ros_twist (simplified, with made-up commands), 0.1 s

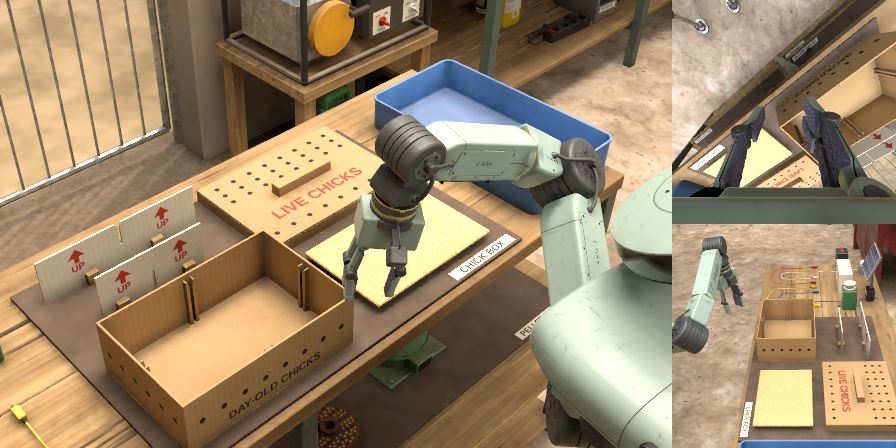R 524 163 1084, 15 11 -98, 46 87 17, 49. Base. Camera -235 738 1963, 64 -44 -63, -56 -83 1

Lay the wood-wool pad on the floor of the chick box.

twist: {linear: {x: 0.108, y: -0.182, z: -0.083}, angular: {x: 0.16, y: -0.18, z: -0.65}}
gripper: {position: 0.038}
cmd_vel: {linear: {x: 0.000, y: 0.000}, angular: {z: 0.00}}
